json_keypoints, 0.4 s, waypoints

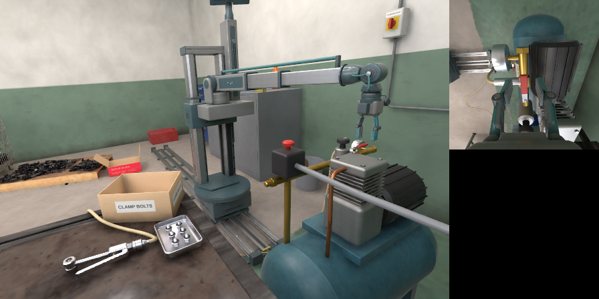R 951 170 127, 0 0 -100, 100 0 0, 44. Base. Camera 1453 -700 366, -85 44 -29, 47 88 -7
{"arm": {"points": [951.0, 170.1, 247.2, 919.2, 170.1, 127.2, 983.1, 169.9, 127.3]}, "base": [0.0, 0.0, 0.000]}

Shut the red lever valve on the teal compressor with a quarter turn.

{"arm": {"points": [949.9, 165.7, 238.1, 918.4, 166.0, 118.0, 982.3, 165.8, 118.2]}}
